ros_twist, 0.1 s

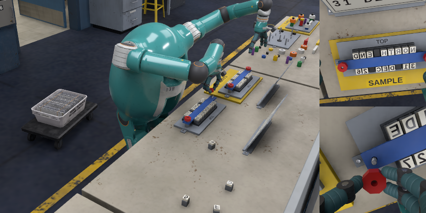R 226 195 86, 0 0 -100, -18 -98 0, 22, tips 0 -19 145, 12 19 146, -12 20 146. L 276 517 248, 1 0 -100, 3 -100 0, 126, tips 0 75 145, 12 -74 147, -12 -74 147. Base. Camera 1148 -1241 954, -57 64 -51, 73 68 4

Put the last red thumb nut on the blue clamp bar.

right_twist: {linear: {x: 0.017, y: -0.004, z: -0.010}, angular: {x: 0.04, y: -0.08, z: 0.01}}
right_gripper: {position: 0.007}
right_thumb: {thumb_x: 0.000, thumb_y: 0.000, thumb_z: 0.000}
right_index: {index_x: 0.000, index_y: 0.000, index_z: 0.000}
right_middle: {middle_x: 0.000, middle_y: 0.000, middle_z: 0.000}
left_twist: {linear: {x: 0.000, y: 0.000, z: 0.000}, angular: {x: 0.00, y: 0.00, z: 0.00}}
left_gripper: {position: 0.126}
left_thumb: {thumb_x: 0.000, thumb_y: 0.000, thumb_z: 0.000}
left_index: {index_x: 0.000, index_y: 0.000, index_z: 0.000}
left_middle: {middle_x: 0.000, middle_y: 0.000, middle_z: 0.000}
cmd_vel: {linear: {x: 0.000, y: 0.000}, angular: {z: 0.00}}
